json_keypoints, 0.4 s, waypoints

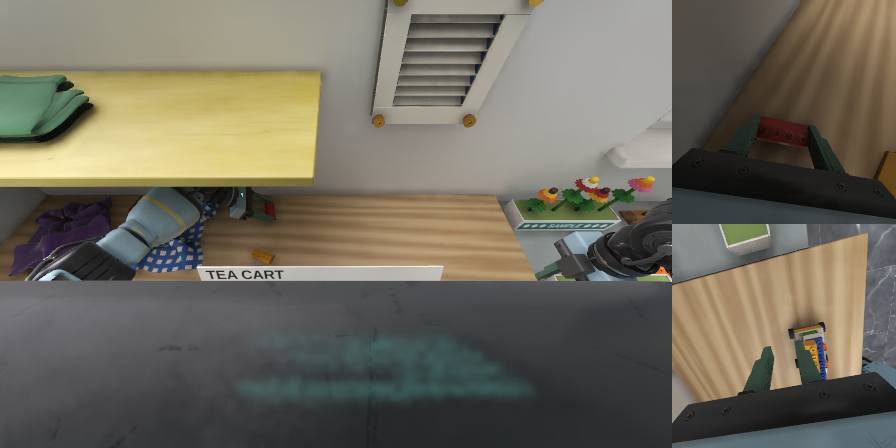R 262 -437 172, 0 1 -100, -100 -1 0, 30. L 564 224 21, 16 -68 -71, -98 -22 0, 63. Base. Head 0 57. Camera 115 0 625, 54 0 -84, 0 -100 0
{"right": {"points": [261.8, -438.4, 292.3, 286.9, -437.2, 172.3, 236.5, -437.7, 172.3]}, "left": {"points": [544.9, 306.6, 106.0, 523.3, 215.4, 20.4, 604.1, 233.5, 20.8]}, "base": [0.0, 0.0, 0.000], "head": [0.001, 0.994]}

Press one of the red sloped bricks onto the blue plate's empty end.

{"right": {"points": [261.6, -438.3, 292.4, 286.7, -437.2, 172.4, 236.4, -437.7, 172.4]}, "left": {"points": [437.5, 251.4, 121.7, 425.5, 162.4, 36.1, 487.2, 176.2, 36.4]}, "base": [0.1, 0.0, 0.000], "head": [0.002, 0.992]}
